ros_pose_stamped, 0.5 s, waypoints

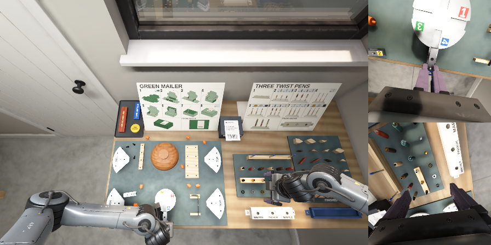R 220 -359 1029, 0 0 -100, -99 17 0, 94. L 64 90 921, 1 0 -100, 1 -100 0, 12. Base. Head 0 69. Camera 216 0 1813, 36 0 -93, 0 -100 0
right_pose: {position: {x: 0.2202, y: -0.3593, z: 1.0295}, orientation: {x: -0.643, y: 0.766, z: 0.000, w: 0.000}}
right_gripper: {position: 0.0940}
left_pose: {position: {x: 0.0642, y: 0.0898, z: 0.9206}, orientation: {x: 1.000, y: 0.006, z: 0.003, w: 0.001}}
left_gripper: {position: 0.0122}
base: {forward: 0.0000, left: 0.0000, turn_left: 0.000}
head: {pan: 0.001, tilt: 1.200}

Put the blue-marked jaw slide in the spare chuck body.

right_pose: {position: {x: 0.2203, y: -0.3593, z: 1.0295}, orientation: {x: -0.643, y: 0.766, z: 0.000, w: 0.000}}
left_pose: {position: {x: 0.0659, y: 0.0896, z: 0.9171}, orientation: {x: 1.000, y: 0.006, z: 0.004, w: 0.001}}
left_gripper: {position: 0.0000}
